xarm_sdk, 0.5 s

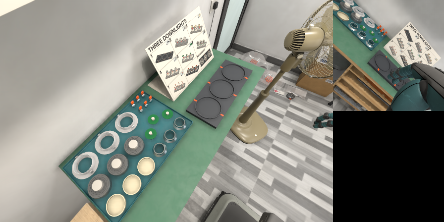R 253 -290 267, 0 0 -100, 100 0 0, 81, tips 13 -10 103, 20 89 104, 5 90 105. Base. Camera 480 130 688, 37 -35 -86, -74 -67 -5
arm.set_servo_cartesian([252.5, -290.0, 266.6, 179.9, 0.1, 90.0])
arm.set_gripper_position(850)
arm.move_thumb(12.6, -10.3, 103.3)
arm.move_index(19.9, 88.9, 104.3)
arm.move_middle(5.3, 89.6, 105.3)
base.move(0.0, 0.0, 0.0)

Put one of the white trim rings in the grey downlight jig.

arm.set_servo_cartesian([253.4, -290.3, 266.4, 179.9, 0.0, 90.0])
base.move(139.7, -43.8, 2.8)
